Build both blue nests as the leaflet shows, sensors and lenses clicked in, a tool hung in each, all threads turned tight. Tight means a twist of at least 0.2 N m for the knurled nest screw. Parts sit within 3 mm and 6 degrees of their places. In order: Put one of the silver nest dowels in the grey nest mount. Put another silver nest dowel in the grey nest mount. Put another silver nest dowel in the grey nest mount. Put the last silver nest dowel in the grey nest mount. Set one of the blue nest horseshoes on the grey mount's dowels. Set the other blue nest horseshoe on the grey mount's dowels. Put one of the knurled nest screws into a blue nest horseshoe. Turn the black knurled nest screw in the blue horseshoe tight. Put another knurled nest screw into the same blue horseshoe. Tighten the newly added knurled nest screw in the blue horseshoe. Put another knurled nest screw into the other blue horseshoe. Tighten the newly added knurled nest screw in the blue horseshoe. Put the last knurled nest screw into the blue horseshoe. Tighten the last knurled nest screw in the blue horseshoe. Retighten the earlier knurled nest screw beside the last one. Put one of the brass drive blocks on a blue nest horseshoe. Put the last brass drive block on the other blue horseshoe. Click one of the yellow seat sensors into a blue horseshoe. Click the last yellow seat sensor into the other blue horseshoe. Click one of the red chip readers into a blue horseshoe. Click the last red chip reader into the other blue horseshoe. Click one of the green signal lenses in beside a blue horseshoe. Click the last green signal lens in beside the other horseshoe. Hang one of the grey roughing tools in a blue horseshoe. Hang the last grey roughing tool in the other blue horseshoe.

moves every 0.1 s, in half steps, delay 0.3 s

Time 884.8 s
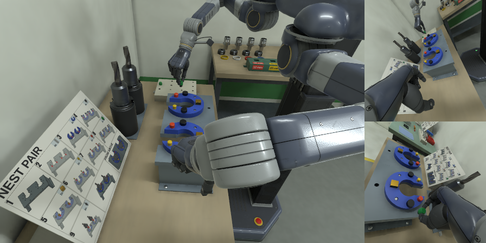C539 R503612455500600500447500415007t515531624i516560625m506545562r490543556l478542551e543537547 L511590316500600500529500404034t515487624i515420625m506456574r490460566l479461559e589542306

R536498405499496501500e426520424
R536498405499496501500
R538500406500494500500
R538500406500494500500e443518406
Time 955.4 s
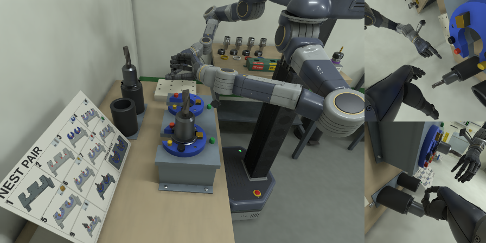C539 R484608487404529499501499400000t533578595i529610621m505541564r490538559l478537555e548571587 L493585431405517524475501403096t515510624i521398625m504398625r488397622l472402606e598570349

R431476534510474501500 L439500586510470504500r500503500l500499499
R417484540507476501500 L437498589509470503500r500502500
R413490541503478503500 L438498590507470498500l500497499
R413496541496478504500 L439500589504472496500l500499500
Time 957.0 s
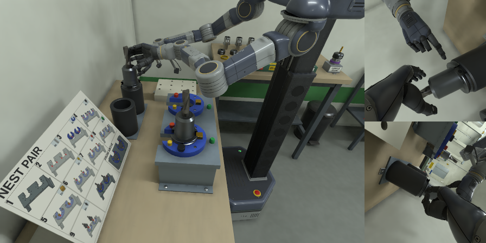C539 R438618500413517455546500411000t533578595i529610621m505540563r490538559l478537555e541591570 L442598470415527456546500411084t515503625i521404625m504404625r488403622l472403606e526575398

L491560492
L501554496
L503538497
L501520499
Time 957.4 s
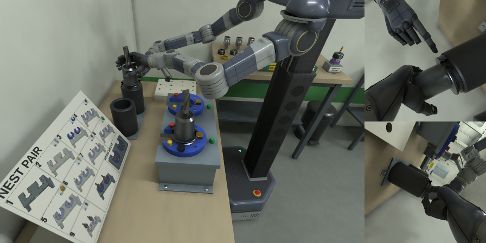C539 R438619500412517455546500411000t533578595i529610621m505540563r490538559l478537555e542591569 L435609467414527456546500411084t515503625i521404625m504404625r488403622l472403606e528579399

hold
hold
hold
Ll500501500
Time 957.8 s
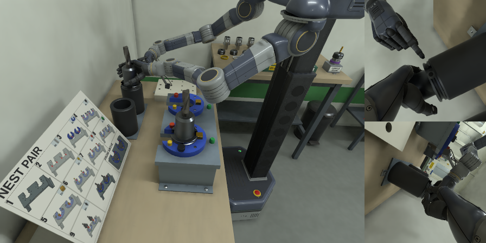C539 R438619500412517455546500411000t533578595i529610621m505540563r490538559l478537555e541591569 L435615467414527456546500411084t515503625i521404625m504404625r488403622l472403606e529582400

hold
R503496497 L501496496l500499500
Ll500499500
R503498497 L503498497
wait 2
Lt500496500i500506500m500505500r500504500
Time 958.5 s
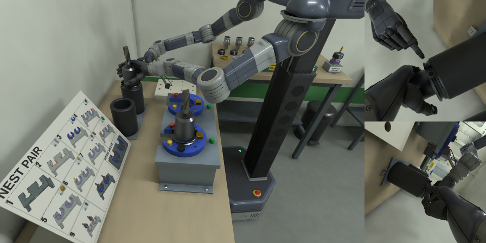C539 R438619500412517455546500411000t533578595i529610621m505540563r490538559l478537555e541591569 L435614466414527456546500411084t515503625i521404625m504404625r488403622l472402606e529582400

hold
Lt500496500i500506500m500505500r500504500
Lt500496500i500506500m500505500r500504500
Lt500496500i500506500m500505500r500504500
Lt500496500i500506500m500505500r500505500
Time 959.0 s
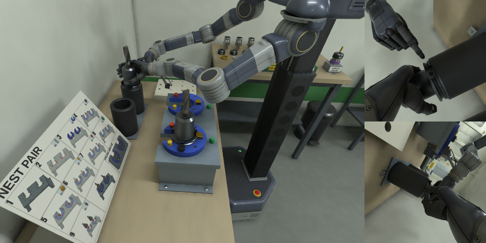C539 R438619500412517455546500411000t533578595i529610621m505540563r490538559l478537555e541591569 L435614467414527456546500411075t515499625i521410625m504408625r488407622l472402606e529582400

Lt500496500i500506500m500505500r500505500
Lt500496500i500506500m500505500r500505500
Lt500496500i500505500m500505500r500505500
Lt500496500i500505500m500505500r500505500
